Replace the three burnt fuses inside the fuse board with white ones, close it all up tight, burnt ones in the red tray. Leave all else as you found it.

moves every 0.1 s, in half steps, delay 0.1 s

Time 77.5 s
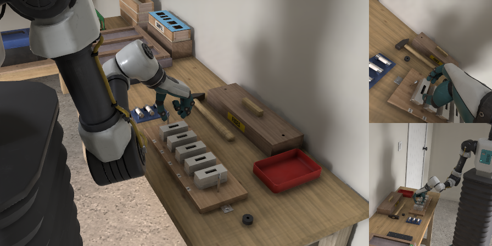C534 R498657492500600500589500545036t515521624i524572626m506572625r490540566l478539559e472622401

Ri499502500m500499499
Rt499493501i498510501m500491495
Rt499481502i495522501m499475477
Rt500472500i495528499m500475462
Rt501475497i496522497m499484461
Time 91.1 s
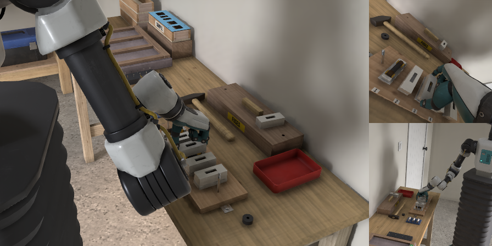C534 R510663468500600500590500544047t515505625i516590625m506544566r490541559l478541553e494611376

R549472525t500507500i500490500m500500497l500501498
R570486534m500501498r500501499
R580496540t501512500i501488500r500502499
R582506540
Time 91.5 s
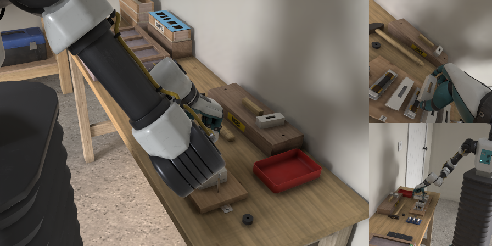C534 R524659474500600500590500544049t515503625i515589625m506545562r490542556l478542551e509602383

R574520536t501511501i500489501
R555536527t501509501i500491501
R535548518
R515550509t501516500i501484500m500500501r499500501l500500501
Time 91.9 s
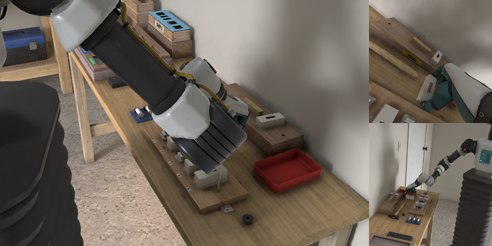C534 R537666480500600499590501544049t515503625i515589626m506545562r490543556l478542551e510602389

R502546504t501530497i502470497m500500502
R498532500t502545492i504456491
R498518498t502543492i504457491
R498506500t502540493i504459492m500500499
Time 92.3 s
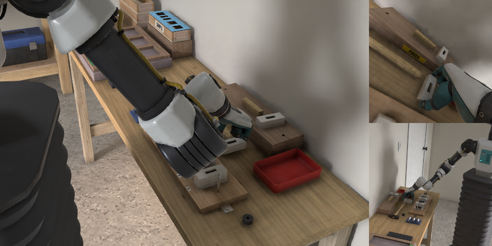C534 R538674480500600500590500544047t515505625i515589626m506545564r489543557l478542552e505607391

R496500500t502537494i503461493r500500499l501500499
Rt502533496i502465495
Rt502529497i502469496
Rt501525498i502473497
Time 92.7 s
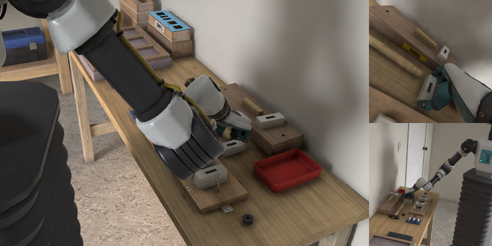C534 R538674481500600500590500544047t515504625i515589626m506545563r490543556l478542551e504607391

Rt501522499i502476498
R498498500t501516500i501483500
Rt500506500i500495500
Rt501500500i500502500
Rt500498500i500503500
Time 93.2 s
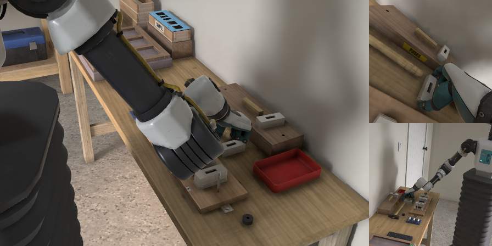C534 R538674480500600500590500544049t515503625i515589626m506545563r490543556l478542551e504607391

Rt500496500i500505500
Rt499492500i500509500m500499505r500498504l500498504
Ri500507500m500498507r500499504l500499503
Rm500499507r500498507l501498506
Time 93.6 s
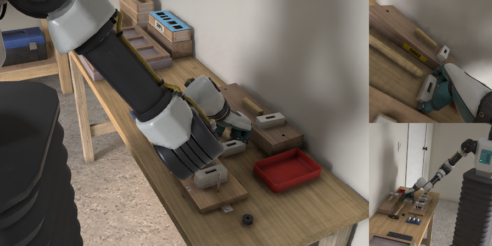C534 R538674480500600500590500544061t515495625i515600625m506543567r490541559l478540553e504607391

R498496500t500499500m500500506l501499504
R498486500r500500503l500500503
R498472500t501499499r500500502l500500502
R492452500500498500500m500500501r500500502
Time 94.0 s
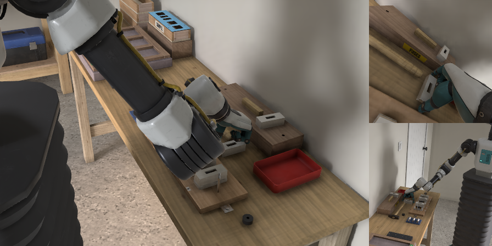C534 R538673480500600500590500544062t515495625i515600626m506543573r490541564l478540558e506606391

R482438501500496500500m500500501
R460436500500488500500r500500501l501500501
R436444499500480502500r500500501
R414456500500472500500
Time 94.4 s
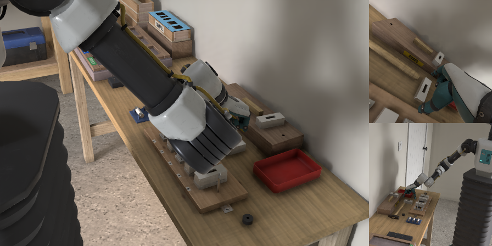C534 R532661481500600500587500549062t515494624i515600626m506543574r490540565l479539559e512600387

R398470501498468500500
R390478502498466500500
R390478502500466500500
R394480502500466500500
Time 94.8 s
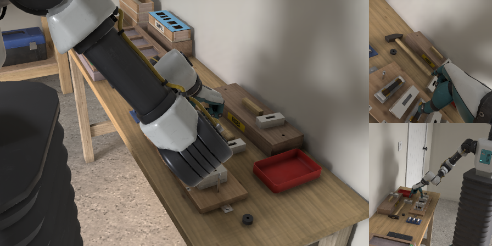C534 R511655481500600500573500568062t515494624i515600626m506543574r490540566l479539559e501609383

R402482501500468502500
R426486502500476502500
R452490501500484500500
R476494501
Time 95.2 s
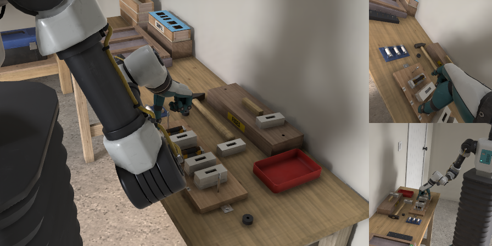C534 R492652481500600500557500582062t515494624i515600626m506543574r490540566l479539559e486617381

hold
R498498502
hold
hold
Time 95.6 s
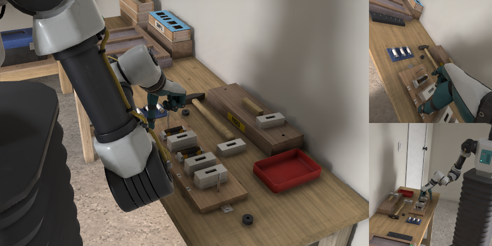C534 R492651481500600500556500583062t515494624i515600626m506543574r490540566l479539559e485617382

B503502493
B508504479
B513507464
B518510451
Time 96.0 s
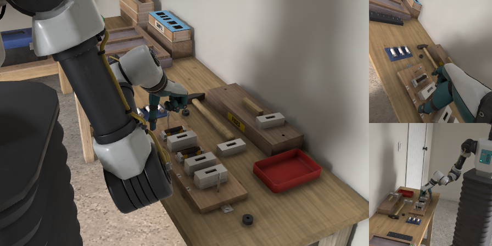C534 R495651478500600500561500579062t515494624i515600626m506543574r490540566l479539559e482617380

B522512442
B525514434
B526514429
B527514426
